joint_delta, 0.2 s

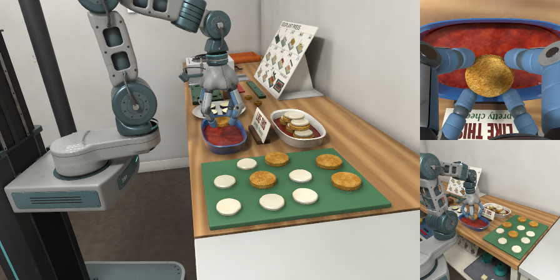R joints -16 -6 -15 132 1 63 -34, 443 135 68, 0 -1 -100, 57 82 0, 54, tips 0 -37 157, 36 0 157, 0 36 157, -37 0 157. Torso joints 504. Base. Camera 497 -712 390, -10 90 -42, 99 7 -8

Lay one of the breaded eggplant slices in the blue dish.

R500501501505495492503496t500501500i497500499m500497499r502500499 B500500500
